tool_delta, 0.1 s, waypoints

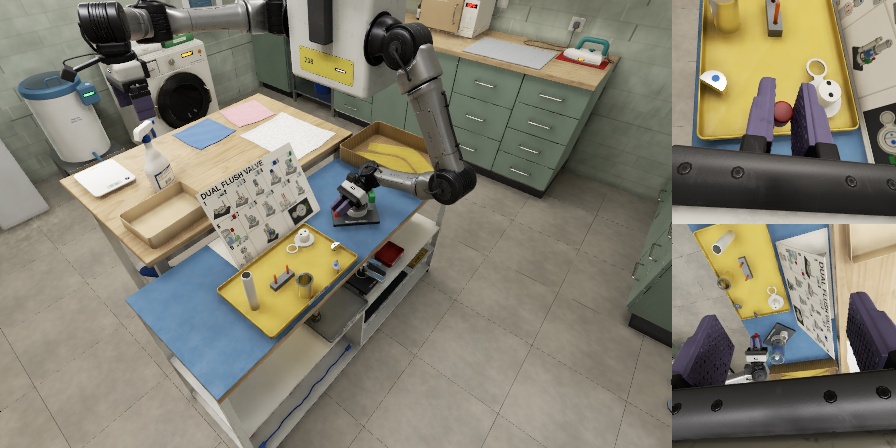R -461 391 800, 0 100 -5, -71 4 70, 94. L 5 837 942, -69 44 -57, -64 0 77, 17. Base. Camera 1012, 0 69 72, 100 0 0

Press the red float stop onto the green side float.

R500500500 L503510446486501507484 B500500500
